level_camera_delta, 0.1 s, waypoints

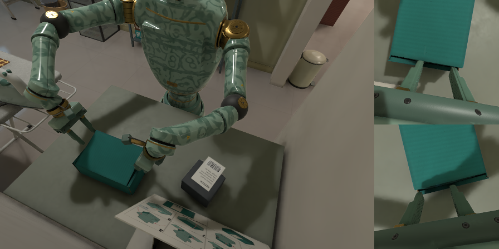R -335 640 426, 40 90 -16, -40 1 -92, 50. L -114 639 330, -38 90 19, 39 -3 92, 50. Base. Camera 1532, 5 79 61, 100 -6 0

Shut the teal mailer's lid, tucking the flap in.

R499500499500500500500 L500499500501500500500 B500500500
